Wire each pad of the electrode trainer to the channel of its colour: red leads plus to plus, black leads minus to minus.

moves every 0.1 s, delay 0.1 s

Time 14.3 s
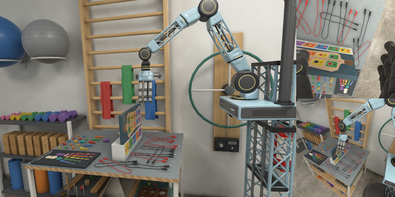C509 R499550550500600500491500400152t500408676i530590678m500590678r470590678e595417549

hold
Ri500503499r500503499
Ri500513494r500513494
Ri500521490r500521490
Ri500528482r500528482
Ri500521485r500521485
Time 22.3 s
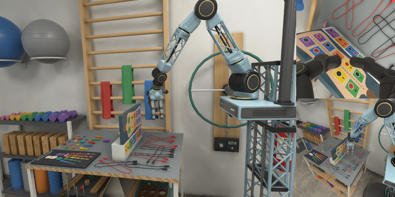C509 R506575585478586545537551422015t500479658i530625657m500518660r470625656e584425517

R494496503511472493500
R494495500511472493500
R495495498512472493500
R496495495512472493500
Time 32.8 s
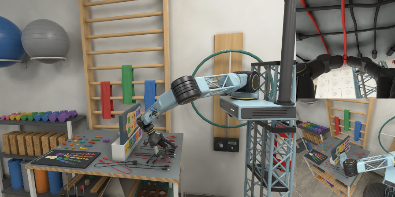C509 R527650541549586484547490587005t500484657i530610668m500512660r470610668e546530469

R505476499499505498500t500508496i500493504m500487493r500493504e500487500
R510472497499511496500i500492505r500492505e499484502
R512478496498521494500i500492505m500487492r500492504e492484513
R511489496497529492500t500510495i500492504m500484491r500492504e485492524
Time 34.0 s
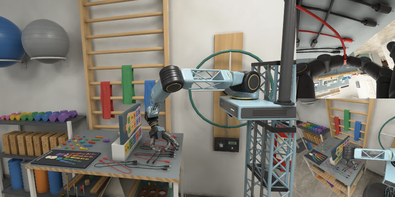C509 R521638538522570432597478508004t500484658i530594676m500512661r470595676e532517499

R475500501497537496500
R475500502498537497500
R475500502499537497500e501483507
R475500502500536496500e503482501
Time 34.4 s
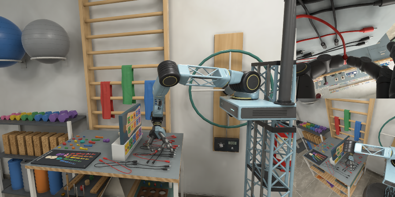C509 R509638539484566427585471455004t500484658i530594676m500512661r470595676e530509510

R475500502500535495500e505480495
R474500502500535494500e507477491
R475499502500535493500e509476488
R475500501500534493500e510476485
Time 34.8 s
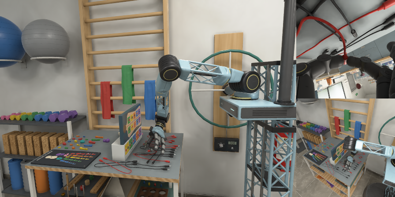C509 R498638540457568441551465422004t500484658i530594676m500512661r470595676e533500507

R475500501499533492500e511476483
R474500501498532492500
R474502502498527493500
R473504503498521495500
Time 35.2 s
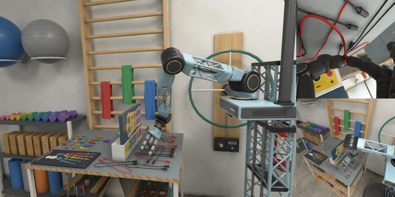C509 R489638541444572460513460409004t500484658i530594676m500512661r470595676e536493503

R477506503499513497500
R483504503500507499500
R492502502501503499500
Rt500515490i500499501m500476483r500498500
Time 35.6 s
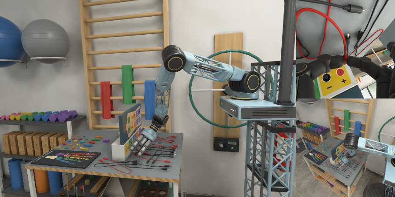C509 R480640542440574470492458410004t500484658i530594676m500512661r470595676e537491502

R499500500t500512493i500496502m500481488r500495502
Rt500508495i500495502m500486492
Ri500498501r500499501
R498499502i500501500r500502499
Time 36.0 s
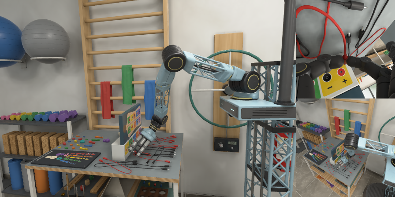C509 R479640543440575472491458410004t500484658i530591678m500512661r470591678e537491502

R492497506499500500500
R486495509i500502499r500502499
R484496509
R485497506
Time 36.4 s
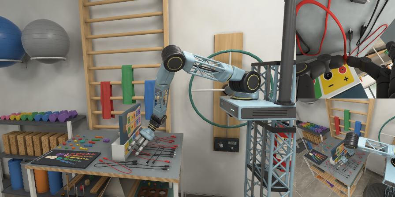C509 R475639545440575471491458410004t500484658i530593677m500512661r470593677e536491505

R488498503
R490499502e499503499
R493500501
R495501500
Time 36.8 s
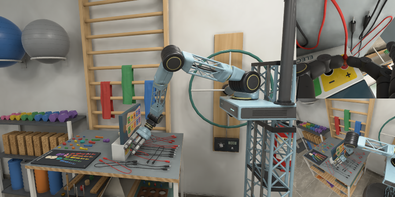C509 R471639546440575471491458410004t500484658i530594677m500512661r470593677e535491506

hold
hold
hold
R498500500
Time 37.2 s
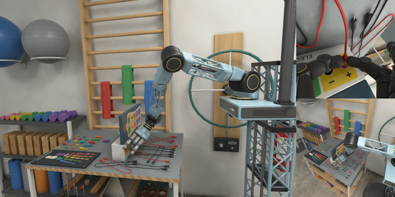C509 R470639546440575471491458410004t500484658i530594677m500512661r470593677e535492506

R496501501501500501500
R495501501
R496500501
hold
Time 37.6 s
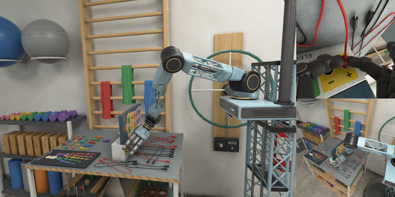C509 R468639547440574472491458409004t500484658i530594677m500512661r470593677e535492506

R499499500
R499499499500498501500
R499499498500497501500
R499499498500497501500
